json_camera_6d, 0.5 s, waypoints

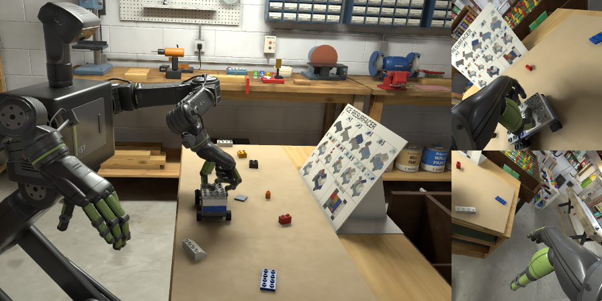R -229 138 708, -5 94 33, 97 12 -21, 96, tips 15 -12 123, 21 106 124, 4 106 125, -13 107 122, -28 104 102. L -16 111 1110, -5 94 33, -100 -2 -8, 13, tips 17 -27 107, 17 -66 108, 7 -43 72, -10 -41 63, -22 -40 56. Base. Camera 563, 5 -94 -33
{"right": {"position": [-0.229, 0.138, 0.708], "rotation": [0.238, -0.313, 0.920, 0.970, 0.123, -0.209], "gripper": 0.096, "thumb": [0.015, -0.012, 0.123], "index": [0.021, 0.106, 0.124], "middle": [0.004, 0.106, 0.125], "ring": [-0.013, 0.107, 0.122], "little": [-0.028, 0.104, 0.102]}, "left": {"position": [-0.016, 0.111, 1.110], "rotation": [0.070, 0.334, -0.940, -0.997, -0.019, -0.081], "gripper": 0.013, "thumb": [0.017, -0.027, 0.107], "index": [0.017, -0.066, 0.108], "middle": [0.007, -0.043, 0.072], "ring": [-0.010, -0.041, 0.063], "little": [-0.022, -0.040, 0.056]}, "base": [0.000, 0.000, 0.000]}

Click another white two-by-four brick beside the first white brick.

{"right": {"position": [-0.230, 0.138, 0.708], "rotation": [0.238, -0.312, 0.920, 0.970, 0.122, -0.209], "gripper": 0.096, "thumb": [0.015, -0.012, 0.123], "index": [0.021, 0.106, 0.124], "middle": [0.004, 0.106, 0.125], "ring": [-0.013, 0.107, 0.122], "little": [-0.028, 0.104, 0.102]}, "left": {"position": [-0.016, 0.111, 1.110], "rotation": [0.070, 0.334, -0.940, -0.997, -0.020, -0.081], "gripper": 0.004, "thumb": [0.017, -0.033, 0.107], "index": [0.019, -0.059, 0.108], "middle": [0.007, -0.044, 0.074], "ring": [-0.010, -0.040, 0.066], "little": [-0.021, -0.039, 0.059]}, "base": [0.000, 0.000, 0.000]}
